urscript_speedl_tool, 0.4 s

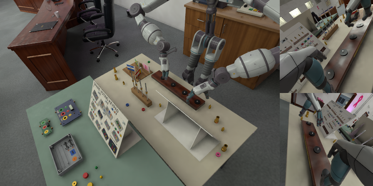R 90 946 1038, -1 100 1, -14 1 -99, 30, tips 24 23 135, 24 93 137, 9 54 92. L 290 948 763, -1 100 0, 99 1 12, 119, tips 22 14 152, 34 -130 154, 9 -130 154. Base. Camera 1017, -10 73 68, 99 14 0

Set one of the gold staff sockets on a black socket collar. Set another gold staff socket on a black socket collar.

speedl(in_tool([0.000, 0.000, 0.000, 0.00, 0.00, 0.00]), a=5) # right
rq_move(95) # right
set_thumb([0.001, -0.065, 0.048]) # right
set_index([0.010, 0.071, 0.045]) # right
set_middle([-0.005, 0.077, 0.133]) # right
speedl(in_tool([0.000, 0.000, 0.000, 0.00, 0.00, 0.00]), a=5) # left
rq_move(0) # left
set_thumb([0.000, 0.000, 0.000]) # left
set_index([0.000, 0.000, 0.000]) # left
set_middle([0.000, 0.000, 0.000]) # left
set_base([0.000, 0.000, 0.000])
